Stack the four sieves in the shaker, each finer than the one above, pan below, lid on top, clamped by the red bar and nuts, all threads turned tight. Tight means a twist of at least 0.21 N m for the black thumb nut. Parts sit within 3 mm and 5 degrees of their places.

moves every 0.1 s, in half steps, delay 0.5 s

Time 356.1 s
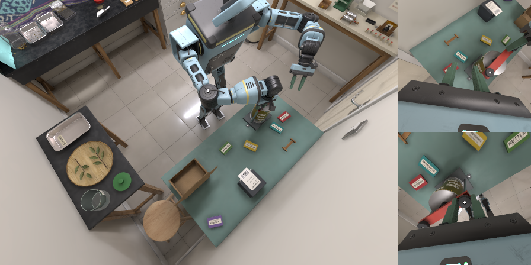C568 R585735382500600500405500468029e509692376 L634721403487576437402500521035e664698509

hold
hold
hold
R500500500500514500500
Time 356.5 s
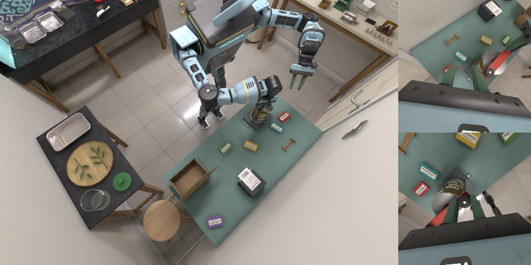C568 R585735382500600500402500482028e509692376 L634721403487576437402500521035e664698509

R500500500500528500500
R500500500500522500500
hold
hold
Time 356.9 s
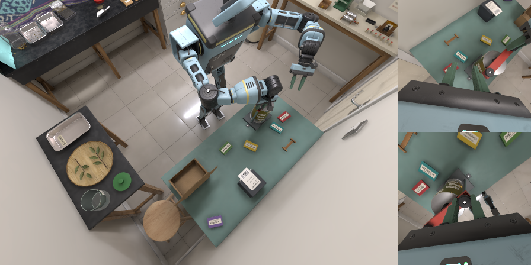C568 R585735382500600500403500477028e509692376 L634721403487576437402500521035e664698509

R500500500500502500522
hold
hold
hold
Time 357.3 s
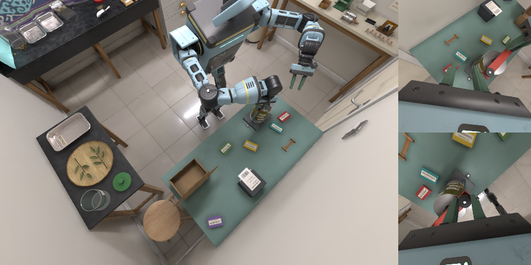C568 R585735382500600500401500489028e509692376 L634721403487576437402500521035e664698509

R500494500
R500470500
R496444505498500497503
R480442523493500486500
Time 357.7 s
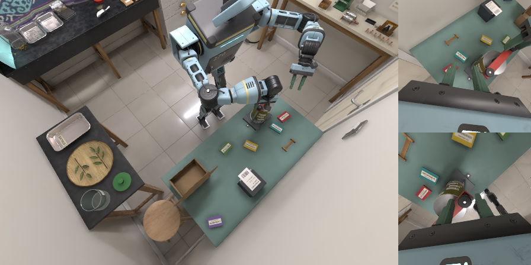C568 R585735382500600500401500490050e509692376 L634721403486576437402500521035e664698509

R462454540489500476500
R452468547487500470500
R451476550486500468505
R451482552484500470500
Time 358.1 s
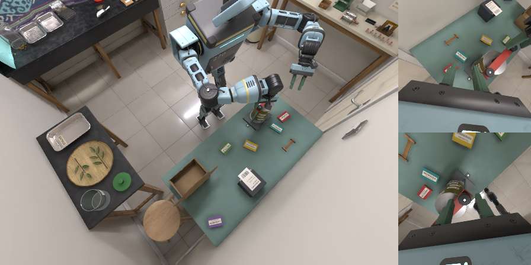C568 R585730382501600499400501490051e509691376 L634721403486576437402500521035e664698509

R453482551484500470500
R453482548485500471500
R459484542488500475500
R476490526493500483500
